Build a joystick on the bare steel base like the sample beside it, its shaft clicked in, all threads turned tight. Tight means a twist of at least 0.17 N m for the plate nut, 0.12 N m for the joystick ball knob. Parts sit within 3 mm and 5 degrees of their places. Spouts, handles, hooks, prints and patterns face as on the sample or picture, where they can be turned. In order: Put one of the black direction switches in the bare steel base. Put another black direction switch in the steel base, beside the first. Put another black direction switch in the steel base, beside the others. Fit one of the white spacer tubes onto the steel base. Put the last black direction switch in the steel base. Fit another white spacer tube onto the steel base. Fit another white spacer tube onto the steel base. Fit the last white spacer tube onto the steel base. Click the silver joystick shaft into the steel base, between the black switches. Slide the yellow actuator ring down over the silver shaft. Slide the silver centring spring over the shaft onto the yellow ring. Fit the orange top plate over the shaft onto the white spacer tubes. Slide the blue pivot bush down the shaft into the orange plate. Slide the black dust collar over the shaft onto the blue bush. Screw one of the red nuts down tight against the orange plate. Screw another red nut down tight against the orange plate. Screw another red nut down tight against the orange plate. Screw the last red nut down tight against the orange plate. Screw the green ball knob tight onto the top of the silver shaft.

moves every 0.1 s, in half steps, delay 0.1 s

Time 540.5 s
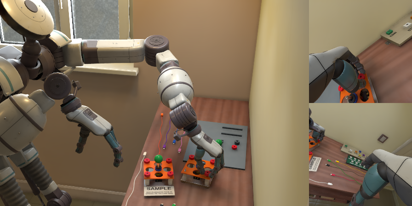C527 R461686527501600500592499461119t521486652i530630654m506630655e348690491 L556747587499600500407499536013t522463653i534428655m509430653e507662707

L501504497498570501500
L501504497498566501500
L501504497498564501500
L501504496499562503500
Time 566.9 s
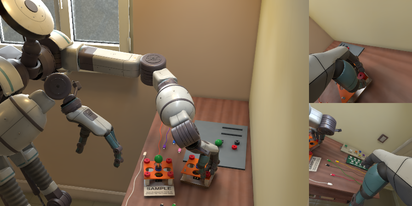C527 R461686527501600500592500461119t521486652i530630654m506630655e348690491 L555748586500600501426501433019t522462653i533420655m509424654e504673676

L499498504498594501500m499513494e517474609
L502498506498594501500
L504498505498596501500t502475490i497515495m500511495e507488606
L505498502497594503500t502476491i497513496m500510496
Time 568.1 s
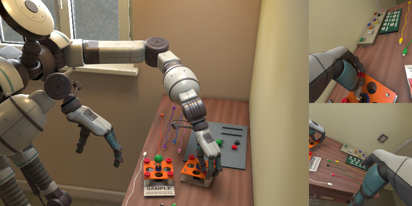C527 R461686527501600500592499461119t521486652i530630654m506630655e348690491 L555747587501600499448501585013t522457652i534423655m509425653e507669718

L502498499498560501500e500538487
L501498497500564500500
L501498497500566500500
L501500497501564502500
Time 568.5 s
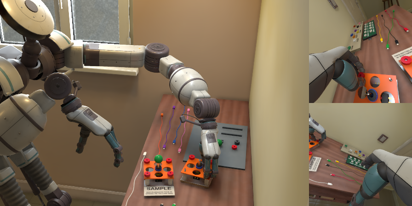C527 R461686527501600500592499461119t521486652i530630654m506630655e348690491 L556747587500600498487502599013t522457652i534423654m509425653e507676715

L500500500501554502500
L499500498501540502500t500487496i499507498m500505498e500514458
L497500499501512502500t500495498i499503499m500502499
L497498499500484500500t501500500i500499500m500499500
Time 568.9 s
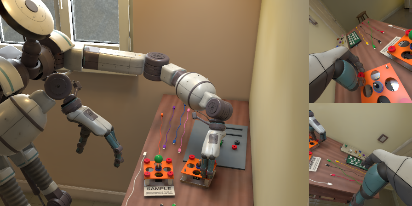C527 R461686527501600500592500461119t521486652i530630654m506630655e348690491 L556747587499600498524502597013t522457653i534423654m509425653e507683707

L496498501502458499500t501500500
L496496501502444499500t501500500i500498500m500499500e501464546
L497496499500436500500m500499500
L497498499498434501500t500502500i500497500m500498500
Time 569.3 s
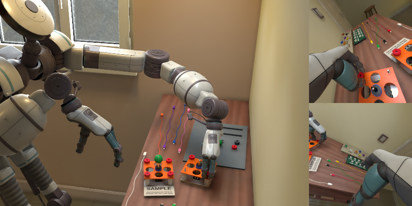C527 R461686527501600500592500461119t521486652i530630654m506630655e348690491 L556747587499600499503501600017t522460653i534421655m509423654e507679712

L497502499497436499500t501503500i500496500m500496500e500444525
L497502499499438498500t501503499i500498500m500496499e500452513
L497502499500438500500t501502499m500498499e499482509
L498500501500436500500t500502500m500499500
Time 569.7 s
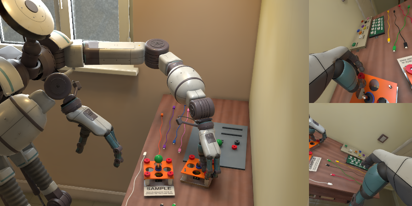C527 R461686527501600500592500461119t521486652i530630654m506630655e348690491 L555747587500600499460501592024t523463653i534418655m509420653e507669717

L500502500500434500500t499502501m500500501
L499498498501432497500t499502501m500499501
L497502499501426497500
L497502499501418497500e503498448
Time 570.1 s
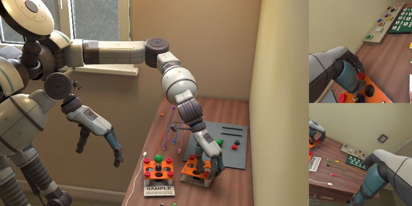C527 R461686527501600500592500461119t521486652i530630654m506630655e348690491 L555747587499600498424500565026t522465653i534418654m509419654e507668715

L497502499502412499500m500500501
L496500495504408499500e499500413
L499500496504406499500
L500498494503404497500e491506391
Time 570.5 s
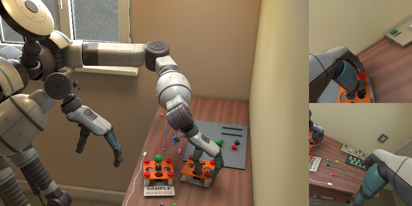C527 R461686527501600500592500461119t521486652i530630654m506630655e349690491 L554748587499600498401499512027t522466653i534418654m509418655e507669703

L499500496505404496500e486498382
L498498494506404494500
L499498496509408490500e474514378
L499498496510414492500m500501500
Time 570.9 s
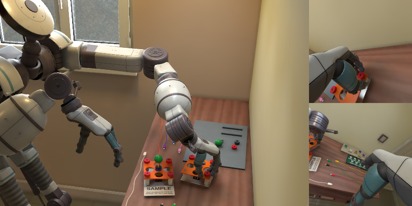C527 R461686527500600500592500461119t521486652i530630654m506630655e348690491 L554747586501600500414501448027t522466653i534418654m509418655e505670683

L501500497506430498500t500498500
L503506501496448506500t500494499i499502500m500503499
L502506506491470505500t499499500i500502500m500501500
Li500501500
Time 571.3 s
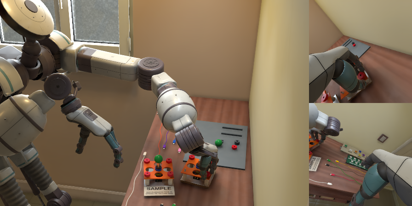C527 R461686527500600500592500461119t521486652i530630654m506630655e348690491 L555748585501600503449503414025t522464653i534419654m509419655e500675666

L501500502500498500500
L500500500t500501500
hold
L500500500500504500500t500498500i500502500m500503500
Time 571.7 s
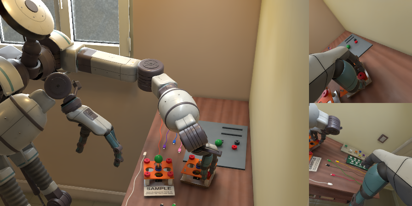C527 R461686527501600500592500461119t521486652i530630654m506630655e348690491 L555748586499600501454500411024t521464653i534420654m509420655e500676666

L500498500500516500500t500496500i500505500m500505500e505486515
L501496502500532500500t500496500m500505500
L500496500500554500500t500496500i499500500m500504500
L498500501498574501500t501494498i499503499m500503498
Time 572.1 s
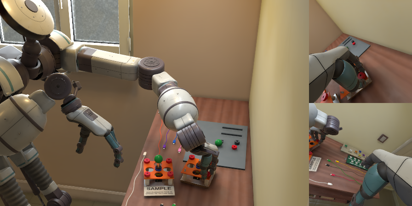C527 R461686527501600500592500461119t521486652i530630654m506630655e348690491 L555748586500600501445501417018t521462653i534422655m509423655e501674669

L498498501498586501500t502484495i498509497m500507496e525470595
L499498503498592501500t502478492i498514496m499510495
L499498504498594501500e517474604
L501496504498594501500t501479493i498514496m499510496
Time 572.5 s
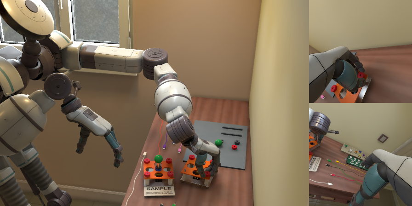C527 R461686527501600500592500461119t521486652i530630654m506630655e348690491 L554748586500600501409501459013t522458652i533422655m509426654e506669686

L503498503498594501500t501480493e506488602
L503498503498594501500
L503498503496590501500t500482494i498512496m500508497e501496580
L505498502497584503500t500483494i498511496m501507497
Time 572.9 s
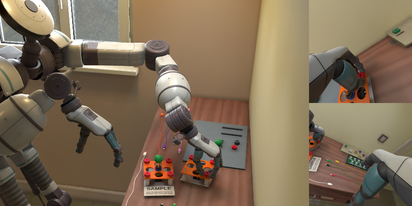C527 R461685527501600500592499461119t521486652i530630654m506630655e348689491 L554748587501600501403501524012t522458652i534423655m508427654e507667705

L505498502497578503500t500484495m501506497
L504498501498570501500t499485495i499510496e497504539
L503498501498564501500t499486496i499510497
L502496499499562503500
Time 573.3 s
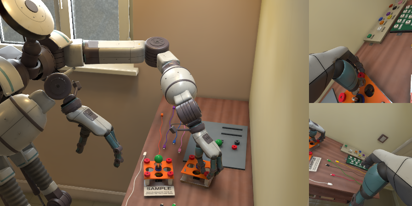C527 R461686527501600500592500461119t521486652i530630654m506630655e348690491 L555748587501600500430501572013t522458652i534423654m509426654e507667716

L502498499499560503500
L502498499499560503500
L502498499499560503500
L502498499499564503500t500487496i498508498m500506498e500544475
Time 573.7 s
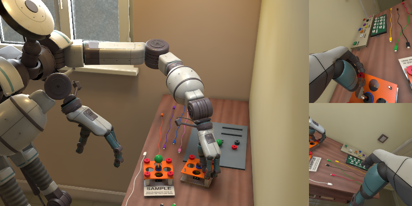C527 R461686527501600500592500461119t521486652i530630654m506630655e348690491 L555747587500600499466501594013t522458653i534424654m509426654e507671717

L500498500500566500500m500505498
L500498500500564500500
L500500500500554500500t500488496i498508497
L500500500500540500500t500491497i499506498m500504498
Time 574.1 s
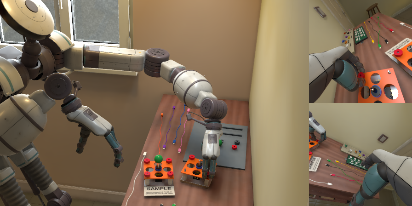C527 R461686527501600500592500461119t521486652i530630654m506630655e348690491 L556747587500600498509502600013t522458653i534423655m509426654e507680711

L498498501500512500500t500497499i500502499m500501499
L498498501500484500500t500499500i500499500m500499500e502486516
L496496501502460499500t501500500
L496496501502444499500t500501500i500499500m500499500
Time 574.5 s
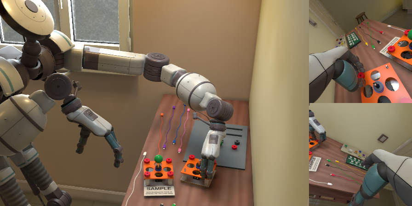C527 R461686527501600500592500461119t521486652i530630654m506630655e348690491 L556747587499600498521502598015t521460653i535423655m509425654e507682708

L498496501500436500500i500499500m500499500
L498498501498434501500t501502500i500497500m500498500e502446535
L498500501497436499500t501505500i500495500m500495499
L498502501499438498500t501506500i499496500m500495500e500454513
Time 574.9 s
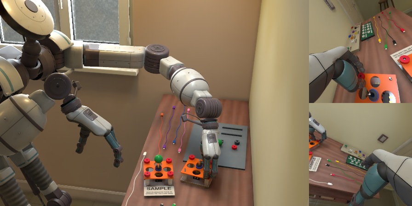C527 R461686527501600500592500461119t521486652i530630654m506630655e348690491 L555747587499600499480501598020t521462653i534421655m509422655e507674715

L497502499499440498500t500504500i499498500m500496500e500486506
L497500499500438500500m500499500
L498504501500434500500i500501500
L499498498501430497500
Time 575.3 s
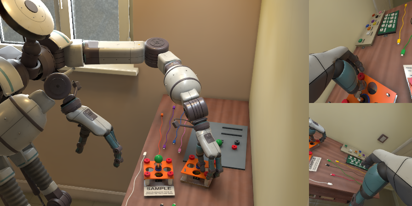C527 R461686527501600500592500461119t521486652i530630654m506630655e348690491 L555747587499600499441500581029t522467653i534417655m509417654e507669717

L497500499501424497500
L497500497501420497500e502500446
L497502499502414499500
L496502495502408499500e499500413
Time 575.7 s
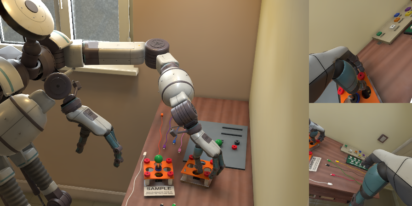C527 R461686527501600500592500461119t521486652i530630654m506630655e349690491 L554747587499600498409500542028t522467653i534418655m509418654e507668711

L497504497504404499500
L500500494504404499500e492508393
L498500494505404496500e487502384
L498498494508406493500e480502376
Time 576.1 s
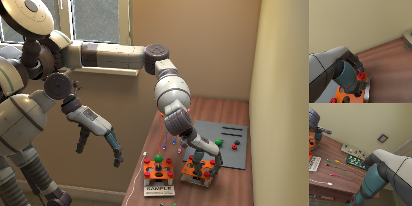C527 R461686527500600500592500461119t521486652i530630654m506630655e348690491 L554748587499600498402499478028t522467653i534418655m509418654e507670694

L498496494509410490500
L501496496510414492500i500501500e468522384
L502502499506430498500m500499500
L503504501496450506500t500494499i500504499m500502499
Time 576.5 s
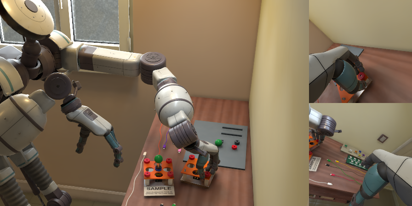C527 R461686527500600500592500461119t521486652i530630654m506630655e348690491 L555747586503600503434504425028t522467653i534418655m509418654e502672672

L501506504491470505500t500499500i500501500m500501500
Lt500498500i500502500
Lt501492498i499505499m500504499
L500500500t501484496i499508498m499507498
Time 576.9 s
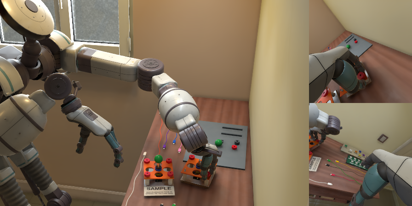C527 R461686527501600500592500461119t521486652i530630654m506630655e348690491 L555748586500600500454500411024t522464653i534421654m509418654e500676666

Lt501486496
Lt499505502i500497501m500498502
Lt499507502
Lt500508502i500497500m501495502
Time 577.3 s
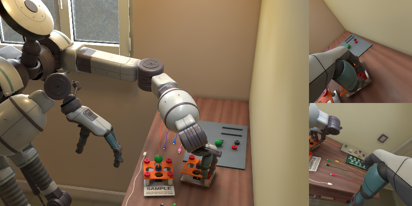C527 R461686527501600500592500461119t521486652i530630654m506630655e348690491 L555748586500600501454501411016t522459652i534422654m508424653e500675666

L501500502t500504501i500498500m500498501
Lt501500500
Li500501500
Li500501500m500501500
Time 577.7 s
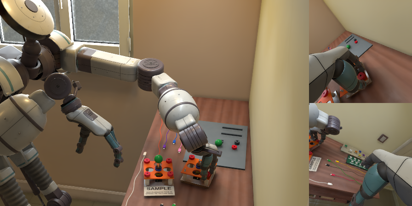C527 R461686527501600500592500461119t521486652i530630654m506630655e348690491 L555748586500600501454501411025t522465653i534419655m509419655e500675666

Lt500499500m500501499
L500500500500504500500t500497500i500503500m500504499
L500498500500516500500t500495500i500505500m500506500
L500496500500532500500t500495500i500506500m500505500
L498498501500554500500t500498500i500502500m500501500e519474559
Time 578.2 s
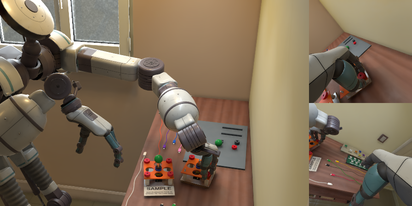C527 R461686527501600500592500461119t521486652i530630654m506630655e348690491 L555748586500600501448501415018t522462654i534423655m509424655e501675667

L499498503500574500500t500491497i499504498m500502498
L499498503498586501500t501484495i499508497m500506497
L499500504499592503500t501483495m500507497e520474601
L499498504498594501500t501482494i499509497m500507497
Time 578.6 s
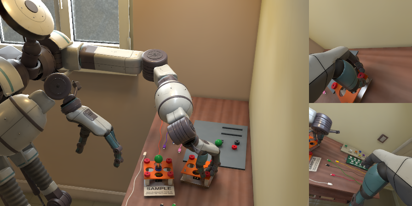C527 R461686527501600500592500461119t521486652i530630654m506630655e348690491 L555748586500600501413501451015t522459653i534423655m509424654e505670681

L502498506498596501500t501482494i498510497m499508497e512480606
L502498506498596501500t501481494i498511497m499508497
L504498505499594503500t501482494e503492594
L506498504497590503500t501483495
